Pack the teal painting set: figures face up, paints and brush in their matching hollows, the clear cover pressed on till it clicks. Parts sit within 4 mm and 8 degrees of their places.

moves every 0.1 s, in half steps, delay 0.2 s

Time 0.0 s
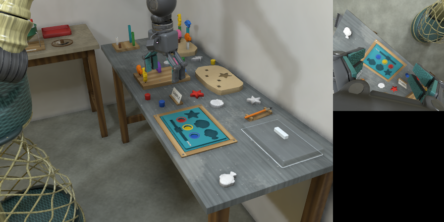C531 R494609488500600500431500572112e411481541

hold
B503500496
B511500486
B521499472
R503502499 B532499459
B541498449
B548497439
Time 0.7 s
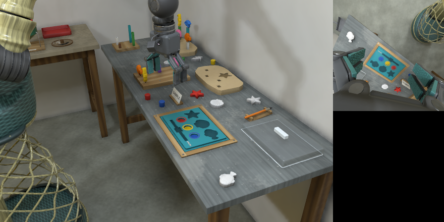C531 R496609482500600500435500576112e416481540

R500500500 B553497432
R499500497 B556496429
B557496426
B556496429
B553497434
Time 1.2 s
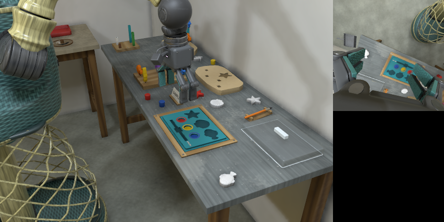C531 R503609454500600500456500590112e438481531

B548497441
B540498449
B531498460
R499498502 B522499473
R498498503 B511499488
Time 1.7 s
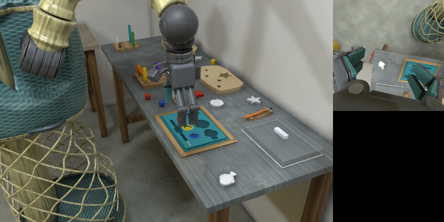C531 R504610428499600500478500597112e458481517

R501498507
hold
hold
hold
hold
